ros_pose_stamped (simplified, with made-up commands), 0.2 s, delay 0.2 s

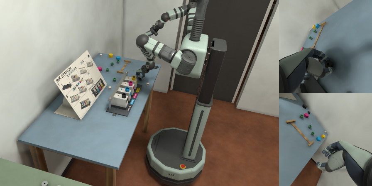R 450 -358 1012, 0 -1 -100, 100 0 0, 30, tips 12 18 104, 18 60 105, 3 61 105, -11 61 102. L 403 -70 838, 0 0 -100, -87 50 0, 20, tips 13 -23 104, 20 -57 106, 5 -55 105, -8 -34 50. Base. Camera 38 1474 1864, 18 -78 -59, -96 -28 7
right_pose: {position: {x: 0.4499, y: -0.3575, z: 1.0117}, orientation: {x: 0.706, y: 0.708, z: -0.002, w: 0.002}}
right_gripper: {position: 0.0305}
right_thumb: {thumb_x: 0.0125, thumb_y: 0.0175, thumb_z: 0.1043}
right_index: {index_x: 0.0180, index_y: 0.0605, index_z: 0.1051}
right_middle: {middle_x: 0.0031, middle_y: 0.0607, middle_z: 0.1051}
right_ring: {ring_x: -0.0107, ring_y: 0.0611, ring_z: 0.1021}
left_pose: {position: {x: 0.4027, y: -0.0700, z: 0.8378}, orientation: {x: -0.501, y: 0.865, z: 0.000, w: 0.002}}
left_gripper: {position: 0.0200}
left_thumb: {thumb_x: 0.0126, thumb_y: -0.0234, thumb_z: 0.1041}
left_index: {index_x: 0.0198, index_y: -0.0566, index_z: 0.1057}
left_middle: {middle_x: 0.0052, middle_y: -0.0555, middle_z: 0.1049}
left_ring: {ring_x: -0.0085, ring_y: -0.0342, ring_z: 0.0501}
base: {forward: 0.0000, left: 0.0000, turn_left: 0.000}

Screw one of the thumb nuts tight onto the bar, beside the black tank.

right_thumb: {thumb_x: 0.0126, thumb_y: 0.0170, thumb_z: 0.1042}
right_index: {index_x: 0.0180, index_y: 0.0598, index_z: 0.1051}
right_middle: {middle_x: 0.0031, middle_y: 0.0601, middle_z: 0.1050}
left_pose: {position: {x: 0.4053, y: -0.0572, z: 0.8929}, orientation: {x: -0.528, y: 0.849, z: 0.000, w: 0.002}}
left_gripper: {position: 0.0061}
left_thumb: {thumb_x: 0.0125, thumb_y: -0.0300, thumb_z: 0.1022}
left_index: {index_x: 0.0188, index_y: -0.0516, index_z: 0.1047}
left_middle: {middle_x: 0.0053, middle_y: -0.0515, middle_z: 0.1040}
left_ring: {ring_x: -0.0085, ring_y: -0.0352, ring_z: 0.0481}
